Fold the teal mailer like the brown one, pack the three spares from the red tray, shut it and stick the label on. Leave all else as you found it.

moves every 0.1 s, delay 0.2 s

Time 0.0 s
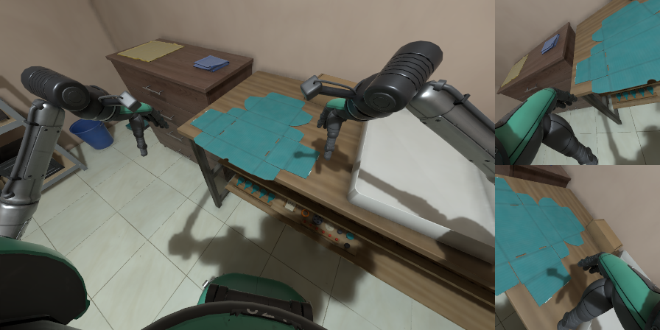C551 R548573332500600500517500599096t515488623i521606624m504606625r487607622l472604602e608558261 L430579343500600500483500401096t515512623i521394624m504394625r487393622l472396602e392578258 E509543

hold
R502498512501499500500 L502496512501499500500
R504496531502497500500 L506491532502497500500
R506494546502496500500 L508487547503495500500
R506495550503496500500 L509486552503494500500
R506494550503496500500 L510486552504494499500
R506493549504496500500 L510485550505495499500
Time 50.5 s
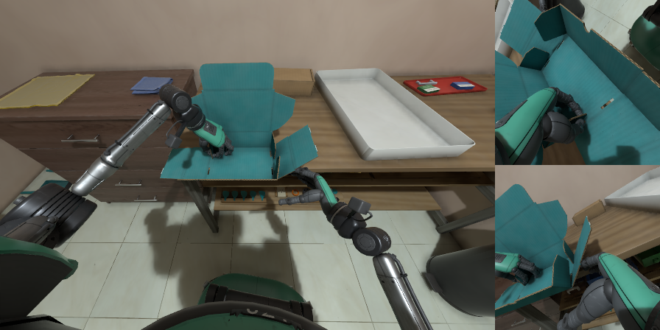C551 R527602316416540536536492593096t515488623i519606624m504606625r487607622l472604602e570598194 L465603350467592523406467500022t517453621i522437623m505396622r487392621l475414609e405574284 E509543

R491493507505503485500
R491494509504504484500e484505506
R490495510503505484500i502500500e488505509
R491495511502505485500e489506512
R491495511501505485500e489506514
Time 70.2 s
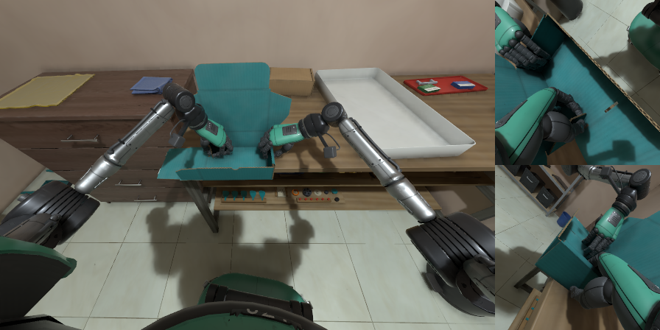C551 R518606348483597519402483501009t517543623i521565625m504568624r488567621l473574609e585576268 L465603351464591522407463499019t517454622i522437623m505403623r487389621l473405607e406573285 E509543

R496500500511501491500m500501500
R496501499512501494500t499504498m500501500
R497501500514500496500t499504499
R497500502517500497500
R498500503519500498500t499504499
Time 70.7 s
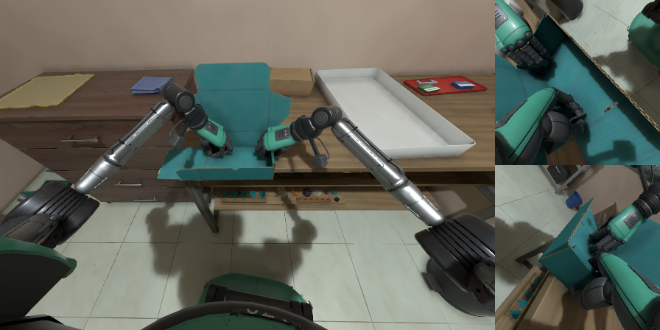C551 R518605347499593537400499501012t516541623i521566625m504570624r488566621l472573609e589577265 L465603351464591523407463499019t517454622i522437623m505403623r487389621l473405607e406573285 E509543

R498499504519500499500
R498499505520499499500i500501500
R498499506520499499500t499503499
R498499507520499499500
R499499507519500499500
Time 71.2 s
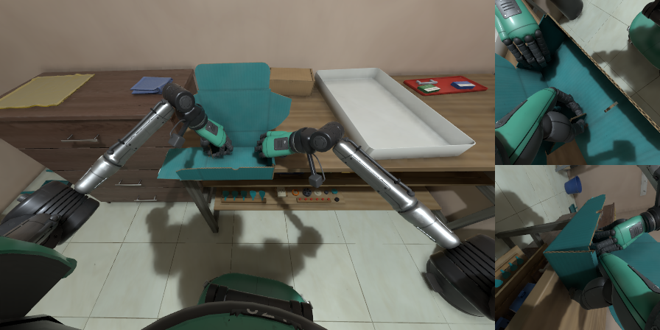C551 R518604349502578563400502501013t517541624i521566625m504571624r488566621l472573609e592580258 L465602351464591523407463499019t517454622i522437623m505403623r487389621l473405607e406573285 E509543

R499503506514500499500
R499508504
R499513503504499500500
R500517503
R500520502
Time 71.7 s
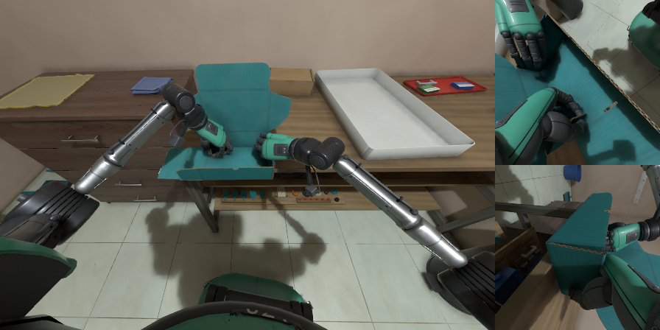C551 R518602352503560580400502501014t517540624i521567625m504571624r488566621l472573609e594583253 L465603351464590523407463498020t517454622i522437623m504402623r487389621l473405607e406573285 E509543

R501523503
R501524503
R501526503
R501527504
R500502504500500500500 L500503504499500500500
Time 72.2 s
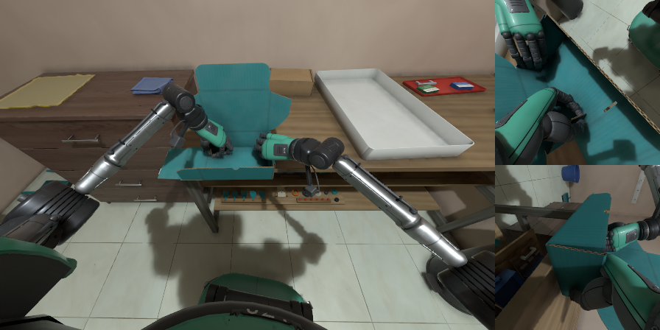C551 R517602353501562579400501501016t515538624i521567625m504571624r488566621l472573609e594583254 L465603351464590523407463498020t517454622i522437623m504402623r487389621l473405607e406574286 E509543

hold
R498502506504500501500 Lm499492500
Lm494486498
R499503500 Lt499493497m492486498
Lm492486497
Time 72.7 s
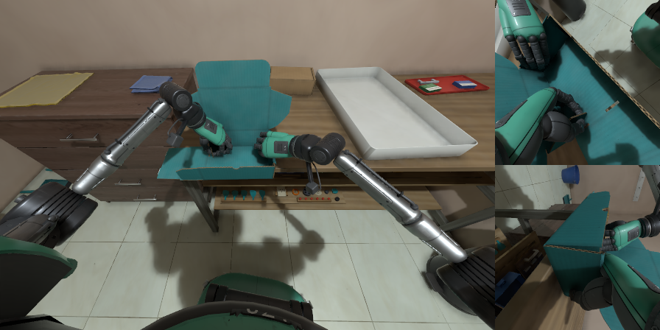C551 R518602352502565576400501502015t515538624i521567625m504571624r488566621l472573609e594582254 L465602350466591523406466498019t518454622i522437623m507402625r487389621l473405607e406573283 E509543

Lm494486497
Lm499487497
Lm505489498
hold
hold
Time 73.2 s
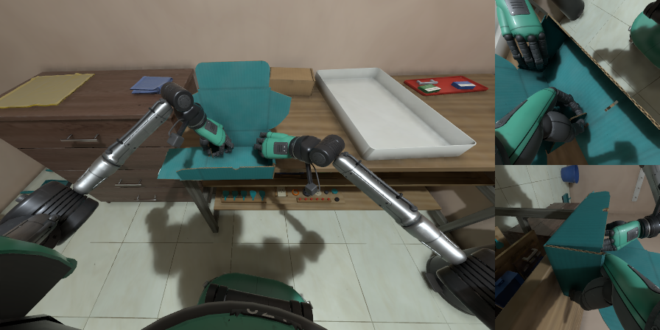C551 R518602352502564577400500502016t516538624i521567625m504571624r488566621l472573609e594582254 L465602351465591523407464498024t518454622i522437623m499393622r486389621l473405607e406573284 E509543

hold
hold
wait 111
R499503500501499500500
R499503500496499501500t501513495i500496499m500498500r500499500l500499500 L499507500
R498504500490498502500t502524490i500490497m500495499r500498500 L499509500
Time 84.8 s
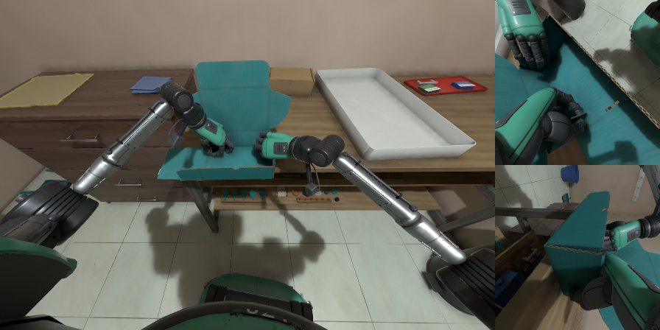C551 R518602352502564577400500502016t516538624i521567625m504571624r488566621l472573609e594582254 L465602351465591523406465498025t518454622i522437623m502391621r487389621l473405607e406573284 E509543

R498503500487498502500t504532484i500486496m500493498r500497499l500498500 L499511500m503502503
R496503499486498503500r500497499l500498500 L499513500m505506504
R494503499485498503500i500488496m500496499r500497499 L498515500m507506504
R494503499486498502500l500498500 L497516500m507506504
R494503499490498501500t507526487i499487496 Lm507505504
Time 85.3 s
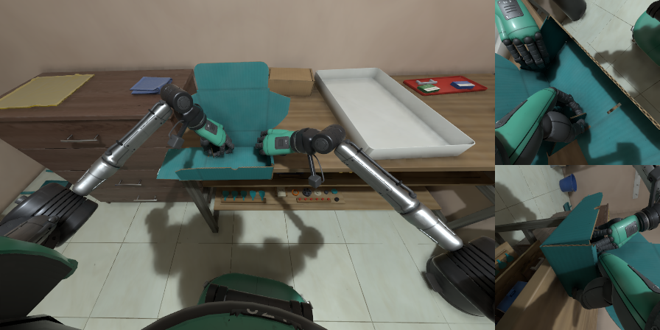C551 R517603352497579562400496500004t512544622i521563624m504565623r488564621l473571609e592579260 L465603351467591524406467498022t518454622i522437623m503398623r487389621l473405607e405574284 E509543

Rl500498500 Lm506503503
Rl500498500 Lm506500503
Rt508526486
Rl500498500
hold
Rl500498500
hold
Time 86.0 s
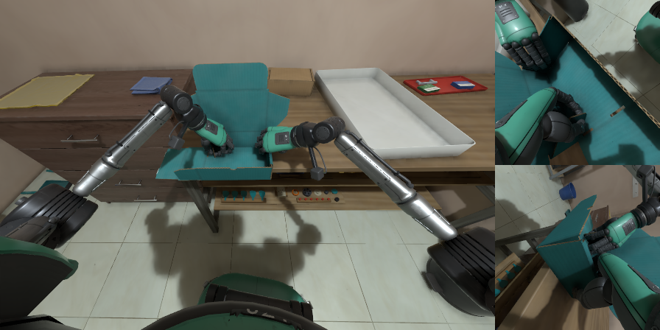C551 R517603351496583556400495500004t512544622i520563624m504564623r488564621l473567609e591578262 L466603352468592525405468497021t518455622i522437623m505401624r487389621l473405607e405574284 E509543

R495504499500500500500t508523489i500490497m500499500
R495503499506500499500t508518492i501493497m500501500r500498500
R496503500513501497500t508514494i501495498r500499500
R496503500517501496500t507511495m500502500
R496502500519500496500t506509497i500496499m500502501l500501500
R497503501519500496500t504508497i499497499m500502501
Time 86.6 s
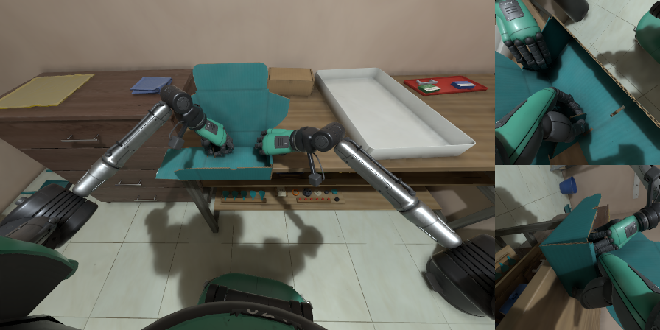C551 R517603351499573568400499501006t514544623i521563624m504566623r488565621l473566609e593580257 L466603352469592525405468497021t518455622i522437623m505400624r487389621l473405607e405574284 E509543

R498505501517500497500t502508498m500502501
R498508500511500498500t498507497i499498499
R499512500506499498500t496508497i500500501 L494516499
R499515500
R499518500
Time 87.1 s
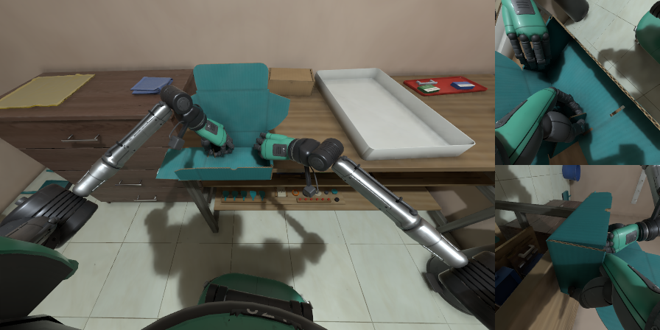C551 R517601352502559581400502502009t520542624i520563624m504568624r488564621l473567609e594583253 L466603352469592525405468497021t518455622i522437623m505400624r487389621l473405607e405574284 E509543

R499520500t497508497
R499523501i500500499r500501500
R499524501
R500525501t499508497m500501500
R499502504500500500500 L499502504499500500500
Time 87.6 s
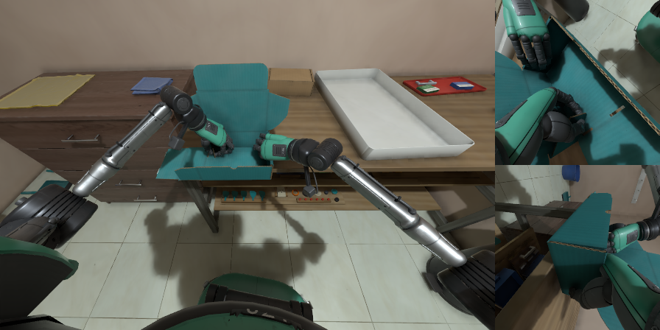C551 R517602353502560580400501502009t517541624i521563624m504568624r488564621l473567609e594583254 L466603352469592525405468497021t518455622i522437623m505400624r487389621l473405607e405574284 E509543

hold
L499503503m497489499
R500501500t500506498 Lm493486498l500501501
Lm493486498l500503501
Lm492486497l499500500
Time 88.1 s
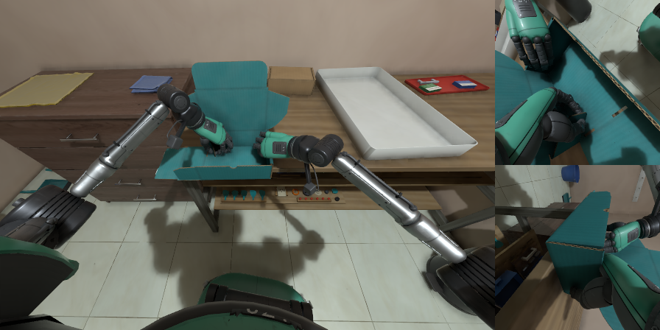C551 R517602352502562578400501502009t517543623i521564624m504569624r488565621l473567609e594582254 L466602352470592525405470496021t519454622i522436623m505400625r487389621l473405607e405574283 E509543

Rt498505498 Lt499494497i500505498m495488497
R499503500502499499500t499502499 Lt500497499i500502500m499497500l499496499
R499502501t500499500i500501500 Lt500501500i500499500m503504501l500497499
R498502501503499499500t500499500m500501500r500501500l500501500 L501502500m503504501l500497499
R498502501503499499500t500498500i500503500m500503500r500503500l500503500 Lt499502500i500498500m503502501l500498499
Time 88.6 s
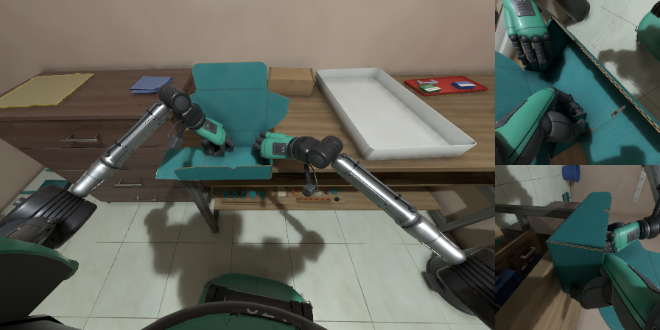C551 R517602352502561579400502502010t517542623i521564624m504569624r488565621l473567609e594582254 L466602352470592525405469497026t519455622i522436623m500393624r487389621l472406607e405574283 E509543

R498501501t500498500i500503500m500504500r500504500l500504500 L500501500t499502500i500497500m502500501l500497499
R498501500501499499500t499495500i500505500m500505500r500505500l500505500 L499500500t499505500i500494500m503499501l500496498
R498500500t498480500i500511501m500510500r500510500l500509500 L499499500t497520502i500488502r500502500l500495497
R499498500t498479501i500512501m500510501r500510501l500509500 L500498500t497527502i500488502m504498501r500503501l500497499
R499491499499500500500m500507501r500507501l500506500 L500493499t497525501i499491501r500503501
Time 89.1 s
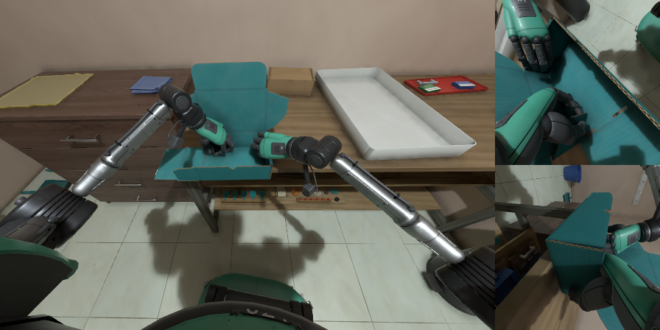C551 R516601352502560580400503500024t516534624i521571624m504575625r488571621l473573609e594582254 L466602351469592525405469497036t518462623i522429624m502394625r487389621l473402605e405574283 E509543

R500481498495500500500i500502500m500501500r500502500 L500487498l500501501
R500469497490500501500t500497500i500498500m500498500 L499477496i499497500m500504500r500506500l499498499
R500461497486500502500m500496500 L498469494m499510499r500511500l499502501
R499463497484500502500m500496500 L497463492m499512499r500512500l500507503
R498471498483500501500 L497460491m499511500r500512500l500511504
